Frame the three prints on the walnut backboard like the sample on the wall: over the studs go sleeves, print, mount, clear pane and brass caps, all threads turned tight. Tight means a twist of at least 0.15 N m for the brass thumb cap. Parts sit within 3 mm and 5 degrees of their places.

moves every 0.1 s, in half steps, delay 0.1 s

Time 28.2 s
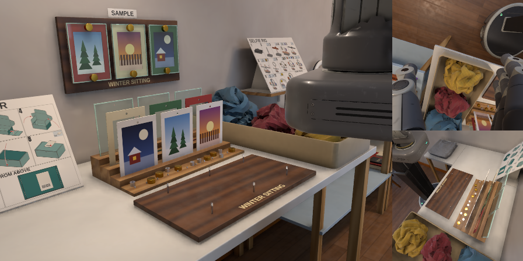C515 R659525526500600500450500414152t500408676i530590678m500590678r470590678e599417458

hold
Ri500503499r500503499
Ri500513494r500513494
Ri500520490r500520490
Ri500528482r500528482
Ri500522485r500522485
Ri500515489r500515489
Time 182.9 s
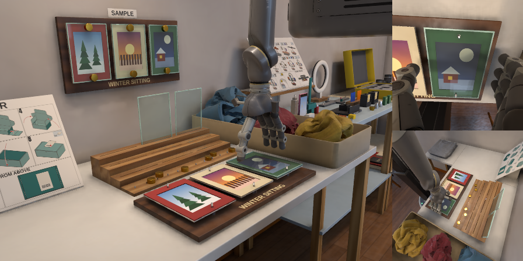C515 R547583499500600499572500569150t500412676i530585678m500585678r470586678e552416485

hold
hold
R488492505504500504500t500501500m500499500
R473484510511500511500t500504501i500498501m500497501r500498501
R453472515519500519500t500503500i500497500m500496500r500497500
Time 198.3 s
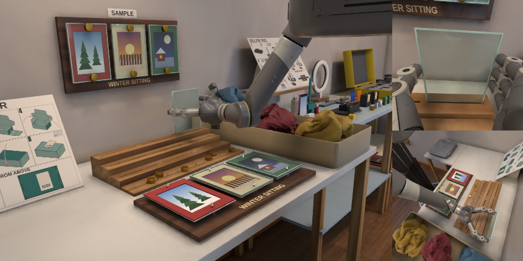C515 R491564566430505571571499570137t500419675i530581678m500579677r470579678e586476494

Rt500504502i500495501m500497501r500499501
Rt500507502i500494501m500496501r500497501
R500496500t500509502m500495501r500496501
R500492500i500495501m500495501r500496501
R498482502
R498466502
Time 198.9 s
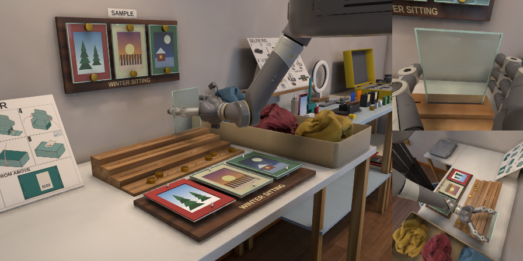C515 R490562566430505571571499570136t500419676i530578678m500578678r470578679e587474494

R504454498498500498500
R511448489494500496500
R522454472489498491500
R536468452481498483500
R533488430478500476500
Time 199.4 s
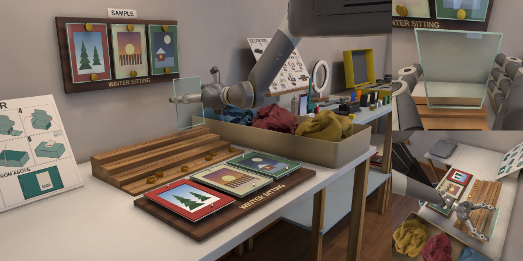C515 R496550560431517570571500570136t500419676i530578678m500578678r470578679e593454495

R516508413476500476500e490410495
R501522404474500476500e466430498
R491530401474500474500
R487532399474500474500
R487532397474500476500
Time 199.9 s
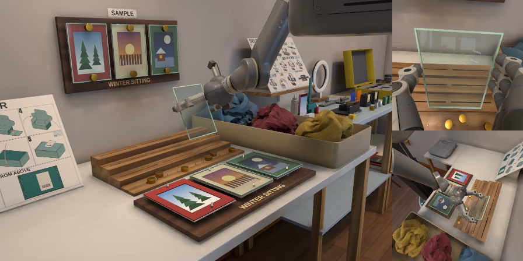C515 R497556534439549563572500570136t500419676i530578678m500578678r470578679e585435494

R487532397476500476500
R487534397476500474500
R487534399474500474500
R485532399474500474500
R485530399474500474500
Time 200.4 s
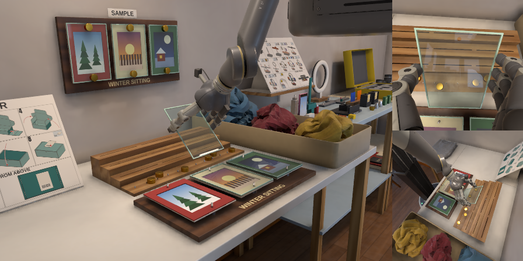C515 R495566505454574548572499570136t500419676i530578678m500578678r470578679e565425491

R485532397474502474500
R485532399474502474500
R487532397474500474500
R487532399474500474500
R485532399474500476500
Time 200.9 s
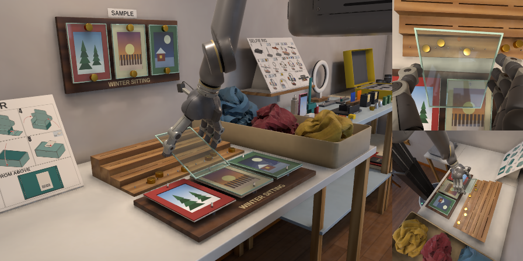C515 R492575476474592528572499569136t500419676i530578678m500578678r470578679e538420482

R485532403474500476500
R487532407476500476500
R486530415478500478500
R489528425481500481500
R493524435483500483500
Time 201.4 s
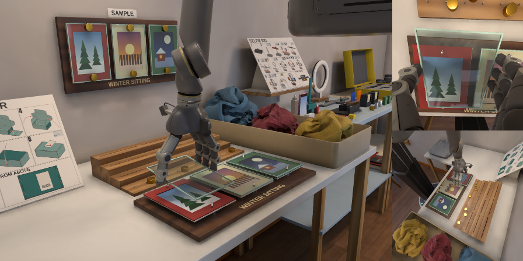C515 R490584451494600508572499569136t500419676i530578678m500578678r470578679e512419464

R494518449487500487500
R492510467491500491500
R497504484
hold
hold
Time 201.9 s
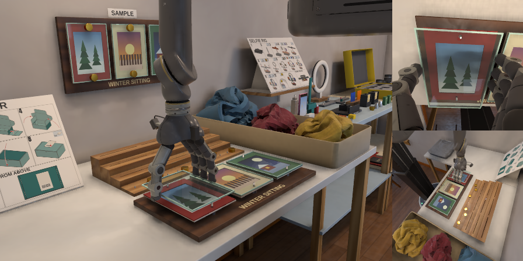C515 R489586443501600501572499569136t500419676i530578678m500578678r470578679e499419448

hold
hold
R502504500500500498500e500506500
R502508502500500496500e494510496
R500512502502500496500e492512497
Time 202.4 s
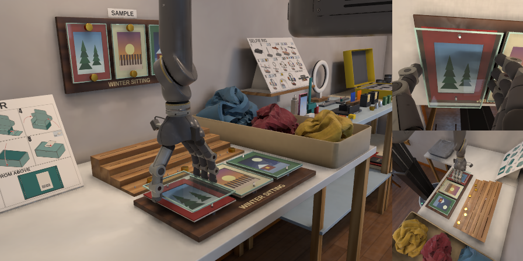C515 R489588444503600501572497569136t500419676i530578678m500578678r470578679e499420448

R500514500502500496500
R500514500
R500512500
R502510500e501510508
R500506500e507508515
